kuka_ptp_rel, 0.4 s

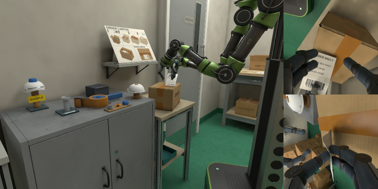R joints 17 11 95 -90 96 -74, 550 -139 244, 13 73 -67, -12 -66 -74, 0, tips 0 -8 145, 12 5 146, -12 5 146. L joints -21 18 105 -1 -84 -146, 573 -11 245, -4 -34 -94, 99 10 -8, 46, tips 0 32 146, 12 -31 147, -12 -31 147. Torso joints 685. Base. Camera 444 1206 436, 25 -94 -25, -97 -25 -1

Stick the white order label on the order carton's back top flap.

R: PTP_REL {A1 2.17, A2 -0.19, A3 -4.82, A4 -0.24, A5 2.09, A6 -5.07}
R: GRIP(0.1)
R: SET_thumb({thumb_x 0.0, thumb_y 1.2, thumb_z -0.5})
R: SET_middle({middle_x 0.0, middle_y 0.9, middle_z 1.3})
L: PTP_REL {A1 -2.06, A2 -0.70, A3 -2.68, A4 -1.36, A5 3.30, A6 1.95}
L: GRIP(46.0)
